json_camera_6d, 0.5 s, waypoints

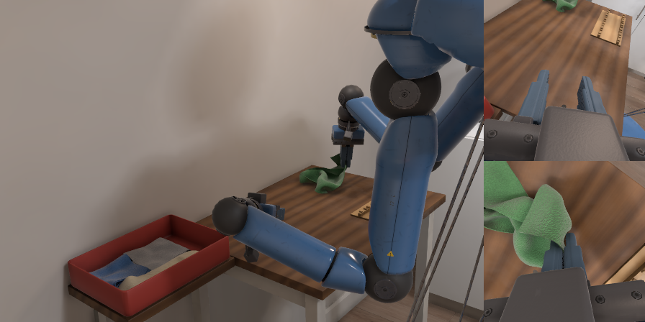R 334 5 1819, 0 89 45, 100 0 0, 6. L 68 121 1323, 41 5 91, 91 9 -41, 39. Base. Camera 702, -5 -94 -33
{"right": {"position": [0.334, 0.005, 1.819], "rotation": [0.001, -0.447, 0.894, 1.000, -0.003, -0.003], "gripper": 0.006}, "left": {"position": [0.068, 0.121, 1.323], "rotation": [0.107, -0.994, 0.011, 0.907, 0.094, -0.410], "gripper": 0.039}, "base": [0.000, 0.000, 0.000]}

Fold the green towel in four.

{"right": {"position": [0.334, -0.001, 1.817], "rotation": [-0.008, -0.446, 0.895, 1.000, -0.005, 0.007], "gripper": 0.002}, "left": {"position": [0.068, 0.114, 1.320], "rotation": [0.107, -0.994, 0.011, 0.908, 0.094, -0.409], "gripper": 0.039}, "base": [0.000, 0.000, 0.000]}
